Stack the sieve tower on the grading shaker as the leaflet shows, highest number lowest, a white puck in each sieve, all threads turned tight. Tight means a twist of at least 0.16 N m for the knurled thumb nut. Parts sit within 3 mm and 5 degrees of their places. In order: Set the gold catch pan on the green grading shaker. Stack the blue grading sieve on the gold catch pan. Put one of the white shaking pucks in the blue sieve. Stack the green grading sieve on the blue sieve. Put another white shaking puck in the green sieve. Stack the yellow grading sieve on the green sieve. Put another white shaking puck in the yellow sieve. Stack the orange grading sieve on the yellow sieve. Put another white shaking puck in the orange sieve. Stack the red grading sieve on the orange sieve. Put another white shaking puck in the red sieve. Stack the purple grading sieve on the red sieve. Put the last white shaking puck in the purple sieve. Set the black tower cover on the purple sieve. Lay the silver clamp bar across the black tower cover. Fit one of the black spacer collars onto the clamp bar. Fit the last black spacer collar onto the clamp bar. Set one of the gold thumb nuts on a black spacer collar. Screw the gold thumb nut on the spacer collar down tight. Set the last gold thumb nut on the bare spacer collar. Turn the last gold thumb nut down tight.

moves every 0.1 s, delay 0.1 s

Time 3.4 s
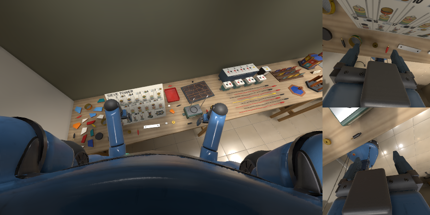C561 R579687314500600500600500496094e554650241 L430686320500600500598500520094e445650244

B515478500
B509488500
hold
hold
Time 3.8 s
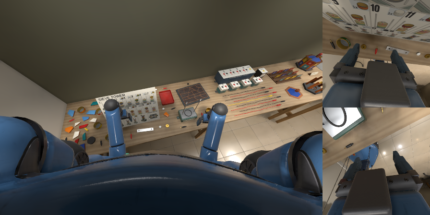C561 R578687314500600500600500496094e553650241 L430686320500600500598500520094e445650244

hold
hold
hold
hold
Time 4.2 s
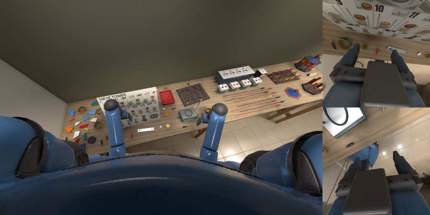C561 R580686315500600500600500496094e556651242 L431687320500600500598500520094e448651246

R505503506500501500481 B500500500
R507505512500503500500
R512510522500505500500
R519515532500508500500
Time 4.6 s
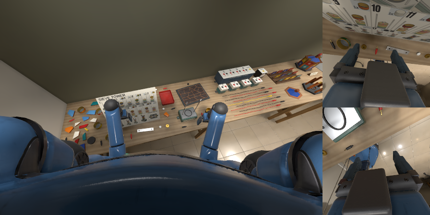C561 R581689318500600500600500493094e557650247 L431686320500600500598500520094e446651245

R526520542500510500500
R531523548500511500500
R532524550500511500500
R531523549501511500500
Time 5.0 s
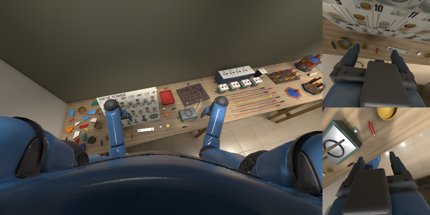C561 R593698337500600499598500478075e565646266 L431686320500600500598500520094e446651245

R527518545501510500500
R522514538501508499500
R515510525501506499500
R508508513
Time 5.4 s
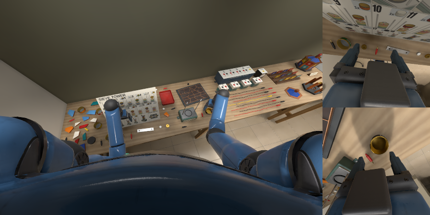C561 R604706355499600499594500465075e573637284 L431687320500600500598500520094e446651245

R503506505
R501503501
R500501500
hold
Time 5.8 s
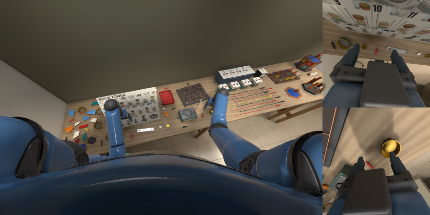C561 R605708358500600500593500463075e574635285 L431687320500600500598500520094e446651245

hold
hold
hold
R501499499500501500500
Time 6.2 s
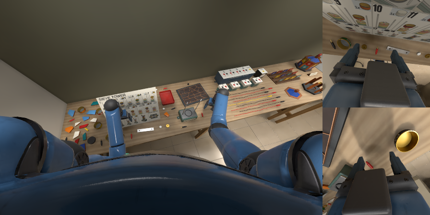C561 R605708358500600500593500463075e574636285 L431687320500600500598500520094e446651245

R505497499500502500500
R511496498500503500500
R520496496500506500500
R527496495500509500500
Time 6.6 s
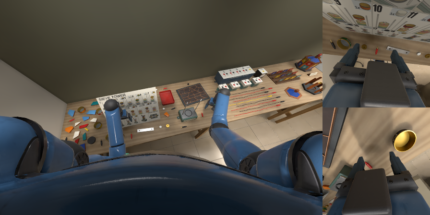C561 R609707357500600500592500460075e577635286 L431687320500600500598500520094e447651245

R529497495500509499500
R525498496500508499500
R516501497500505500500
R508503498500503500500
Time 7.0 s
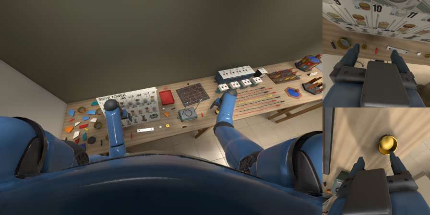C561 R620706355500600500586500448075e581632287 L431686320500600500598500520094e446651245

R503504499
R501502500
hold
hold
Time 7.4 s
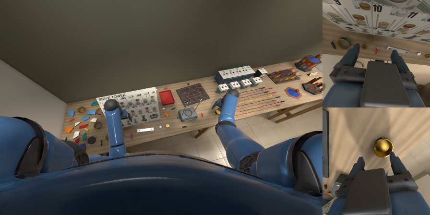C561 R622708355500600500585500447075e582632287 L431687320500600500598500520094e446651245

R504500499
R509502498
R512505497
R513509497
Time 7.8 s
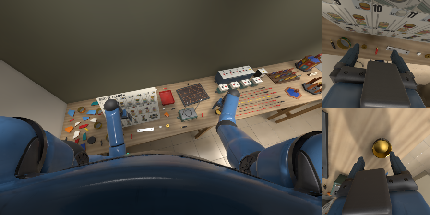C561 R624708355500600500585500447075e584630288 L431687320500600500598500520094e446651245

R509511498
R504511499
R501509499
R500505500500500500460
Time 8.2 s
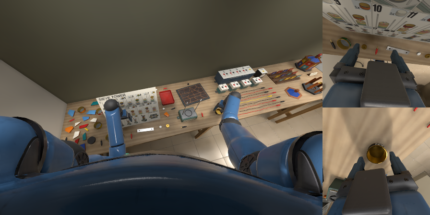C561 R627713354500600500585500447075e586628290 L431686320500600500598500520094e446651245

R500502500500500500460
R500501500500500500460
R500500500500500500460
R500500500500500500460
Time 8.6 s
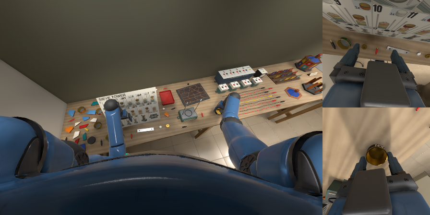C561 R627714354500600500585500447058e587627291 L431687320500600500598500520094e446651245

R500500500500500500490
R500500500500500500490
R500500500500500500490
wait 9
R499492500 L495500498500498500500
R500482500 L489500495500495500500
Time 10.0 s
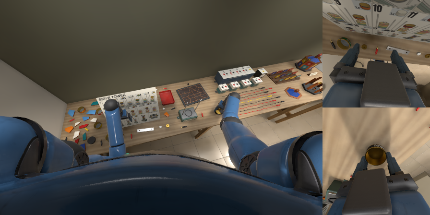C561 R627713354500600500585500447057e587628290 L430687320500600500598500521094e446651245

R500467500 L479500489500491500500
R500454499 L468500485500488500500
R499448499 L458499481500484500500
R500450499 L453499479500481500500
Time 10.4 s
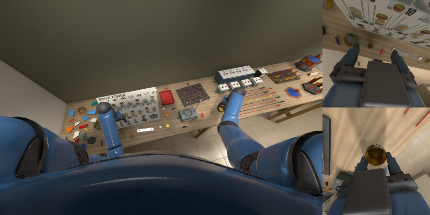C561 R627695354500600500585500447057e584632286 L417687314501600500592499539094e447651243

R500462500 L456500480500482501500
R500477501 L464500484500485501500
R500490501 L475499489500489501500
L485499494500493501500
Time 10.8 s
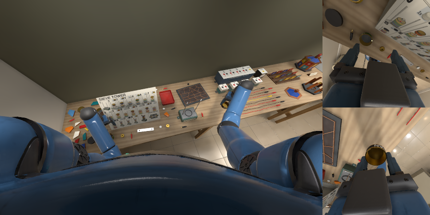C561 R627684354500600500585500447057e584631287 L401687306501600500581499559094e447651244

L493500497
L498500499
hold
R500499500
B500501500
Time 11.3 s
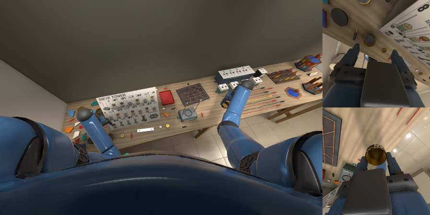C561 R627684354500600500585500447057e584631287 L399687306500600500579500561094e446651245

B497505497
B492514493
B486525488
B482533484
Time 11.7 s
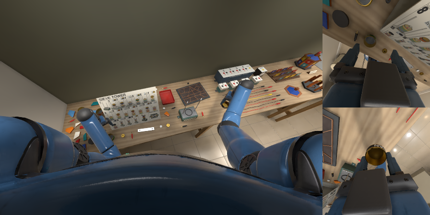C561 R626685353499600499585500447057e582631285 L398686305499600500579501561094e444650243

L495501497500500499500 B479537481
B478539480
B479538481
B482533483
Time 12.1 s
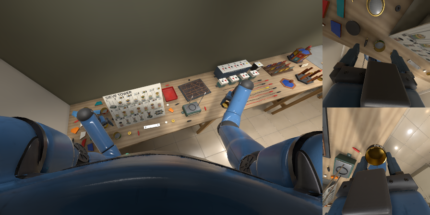C561 R628683354500600500585500447057e585631288 L400687306500600500579500561094e447651246

B487526487
B491517491
B496507496
B501507497
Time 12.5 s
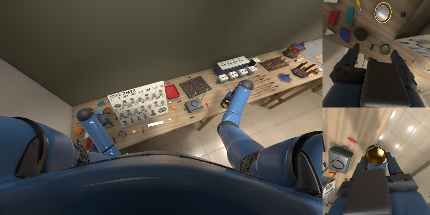C561 R628683354501600500585499447057e586631287 L400687306500600500579500561094e447651245

B504518493
B506534487
B508547482
B510555480
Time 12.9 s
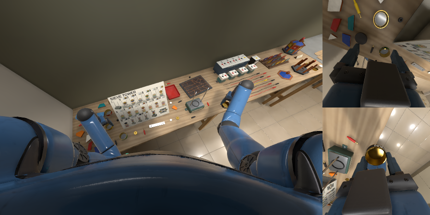C561 R625685354499600500585501447057e582631287 L397685306499600500579501561094e444651244

B510557480
L497501500 B510554481
B508545483
B506532486
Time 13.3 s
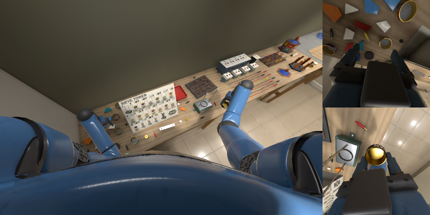C561 R628683354501600500585499447057e587631286 L401687305501600500579499561094e449650245

B504518492
hold
hold
hold
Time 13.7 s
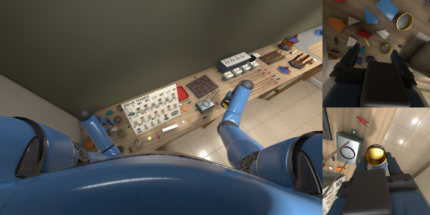C561 R627684354500600500585500447057e585631286 L399687305500600500579500561094e446651245

hold
hold
hold
R493500497 B500500500
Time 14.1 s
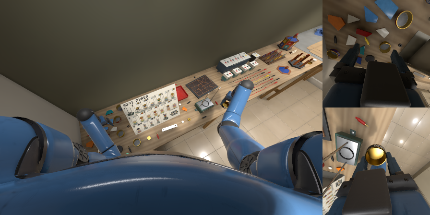C561 R627684354500600500585500447057e584631287 L399686306500600500579500561094e446651245

R487501492
R478504486
R467505480500499500500
R455506476
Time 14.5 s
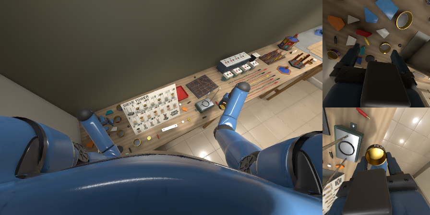C561 R617685348500600500585500448057e577638279 L399686305500600500579500561094e445651245

R447506475500499500500
R443505478499498501500
R442503485499498501500
R444500499500498500500
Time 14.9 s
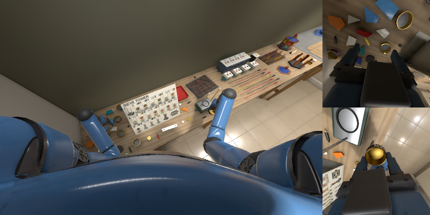C561 R594687339501600500586499450057e565646266 L399687306500600500579500561094e447651245

R446496513
R449492527500499501500
R453490537500499501500
R459488545500499501500
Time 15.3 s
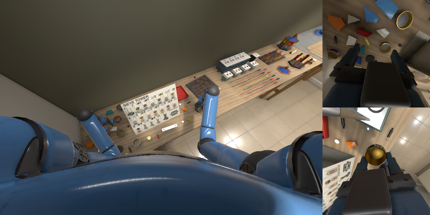C561 R571685349501600500587499451057e559644272 L399686306500600500579500561094e446651245

R467486549
R483483553501499500500
R500482555501498500500
R518482553501497501500
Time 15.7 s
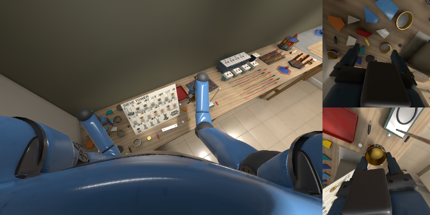C561 R562678371501600500588499453057e558633293 L399687305500600500579500561094e446651245

R531482547500497500500
R538483532500497500500
R538485517501498500500
R529490505
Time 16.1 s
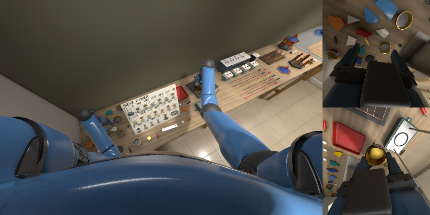C561 R574672385500600499590500456057e563621306 L399687305500600500579500561094e446650244

R517494497
R508497496
R503498498
hold
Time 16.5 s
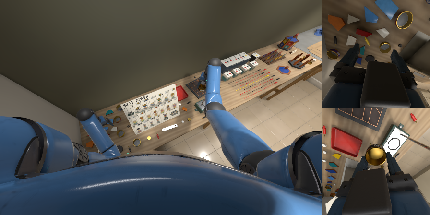C561 R581670386500600500590500457057e567619307 L399686306500600500579500561094e446651245

hold
hold
hold
hold
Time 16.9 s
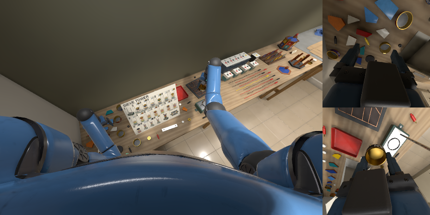C561 R581670385500600500590500457057e567619307 L399687305500600500579500561094e446651245

hold
hold
R500499499
hold
hold
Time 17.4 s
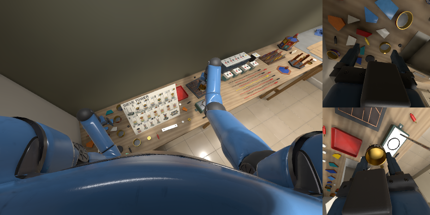C561 R581670385500600500590500457057e567619307 L399687305500600500579500561094e446651245

hold
R504502497
R508506493
R516513485500503500500
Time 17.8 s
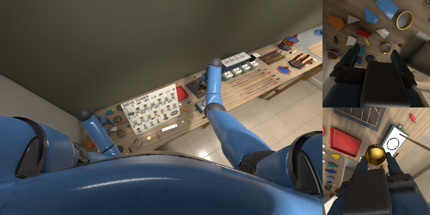C561 R583671384500600500590500457057e568621306 L399687305500600500579500561094e446651245

R523518479500505500500
R528520475500506500500
R529520475500504500500
R523522481500498500500
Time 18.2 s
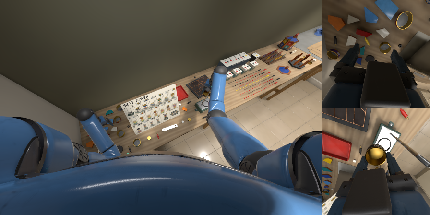C561 R594680374500600500587500450057e572628297 L399686305500600500579500561094e446651245

R514524489500493500500
R506528495500494500500
R501530498500497500500
R500522499
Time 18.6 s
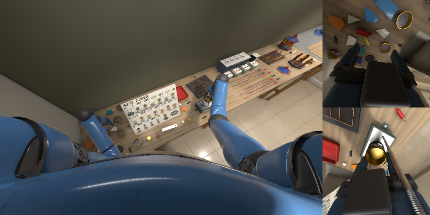C561 R598692371500600500590500457057e573629295 L399686305500600500579500561094e446651245

R500511500
R500505499
R500503499
R500503500
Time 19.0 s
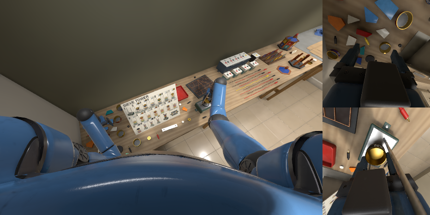C561 R598696371500600500590500457057e573629295 L399686306500600500579500561094e446651245

R500502500
hold
R500500500
hold
hold
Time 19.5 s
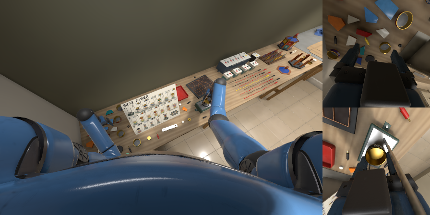C561 R598697371500600500590500457057e573629295 L399687305500600500579500561094e446651245

hold
R499500500
R499501501
R500503501
R500503500
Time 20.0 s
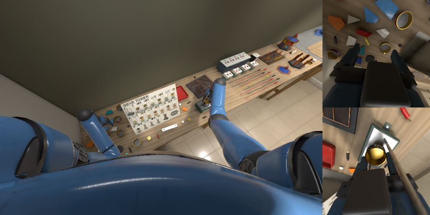C561 R598697371500600500590500457057e573629295 L399686305500600500579500561094e446651245

R500503500
R500504500
R500504500
R500504499
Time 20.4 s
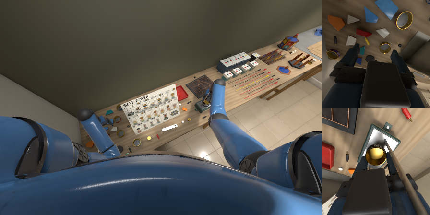C561 R598699371500600500590500457057e573628296 L399687306500600500579500561094e446651245

R500505499
R500500501
R500500500
hold
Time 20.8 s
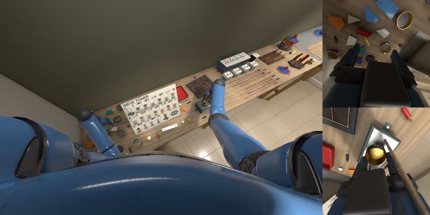C561 R598699371500600500590500457057e573628296 L399687305500600500579500561094e446651245

hold
hold
hold
R500497499
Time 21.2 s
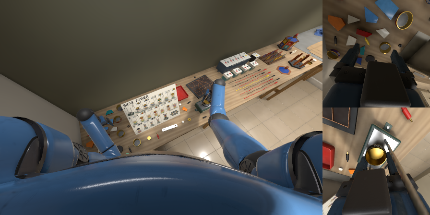C561 R598699371500600500590500457057e573628296 L399687306500600500579500561094e446651245

R500494499
R501494500
hold
R500498500
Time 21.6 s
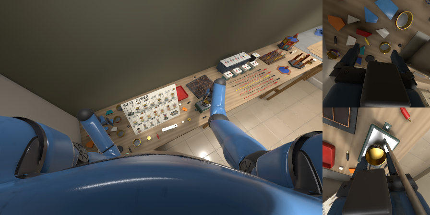C561 R598697371500600500590500457057e573629295 L399686305500600500579500561094e446651245

hold
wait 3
R499500500
R499502499
R500503499
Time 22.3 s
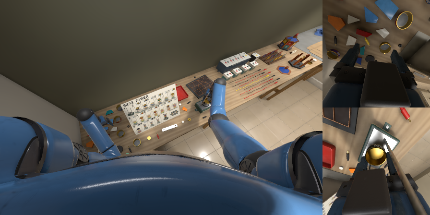C561 R598697371500600500590500457057e573629296 L399686305500600500579500561094e446651245

R500504500
R500503500
R500503500
R500504500
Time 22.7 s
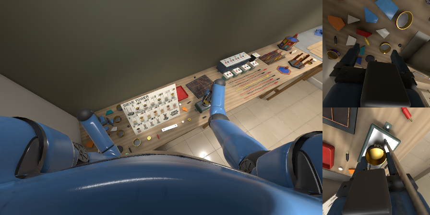C561 R598699371500600500590500457057e573628296 L399686305500600500579500561094e446650245

R500499500
hold
hold
hold
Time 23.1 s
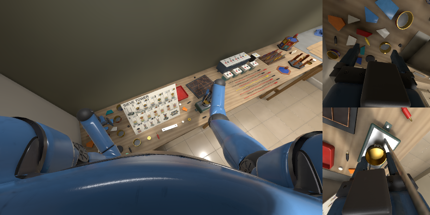C561 R598699371500600500590500457057e573628296 L399687305500600500579500561094e446651245

hold
hold
R500501500
R500502501
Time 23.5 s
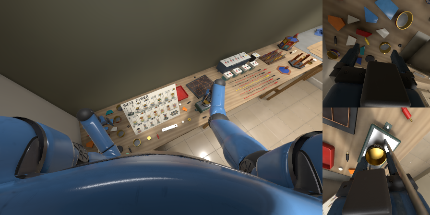C561 R598699371500600500590500457057e573628296 L399686306500600500579500561094e446651245

R499502501
hold
R498502499
hold
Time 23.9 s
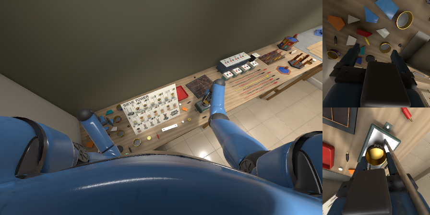C561 R598699371500600500590500457057e573629296 L399686306500600500579500561094e446651245

R499502498
R500502497
R501502497
R502502498
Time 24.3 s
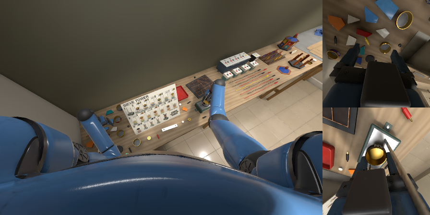C561 R598699371500600501590500457057e573629295 L399687305500600500579500561094e446651245

R502502499499500500500
R502502500
R502502501
R501502502
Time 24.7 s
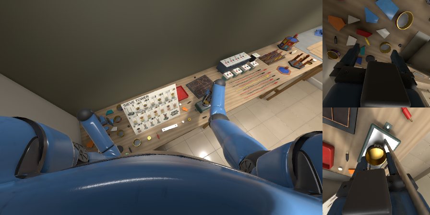C561 R599699371500600500590500457057e574628296 L399687306500600500579500561094e446651245

R500502502
R499502501
R498502500
hold
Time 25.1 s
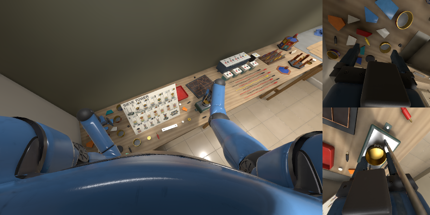C561 R598699371500600500590500457057e573628297 L399686306500600500579500561094e446651245

R499502499
hold
R500502499
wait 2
R499502500
R499502501
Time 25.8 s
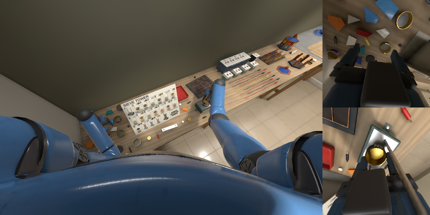C561 R599699371500600500590500457057e573628296 L399687306500600500579500561094e446651245

R497502501
R496502500
R496502498
R498502496
